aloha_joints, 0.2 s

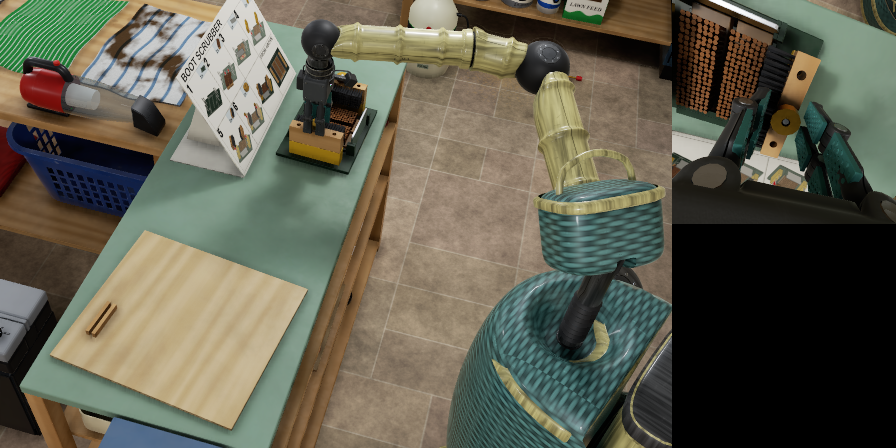R joints 116 43 70 85 109 90 -167, 836 -278 123, 0 0 -100, -43 90 0, 40. Torso joints 491. Camera -99 867 1417, 40 -53 -75, -76 -65 5
[2.019, 0.750, 1.227, 1.483, 1.894, 1.571, -2.908, 0.36, 0.491]

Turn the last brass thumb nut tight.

[2.020, 0.751, 1.227, 1.484, 1.895, 1.572, -2.908, 0.00, 0.491]
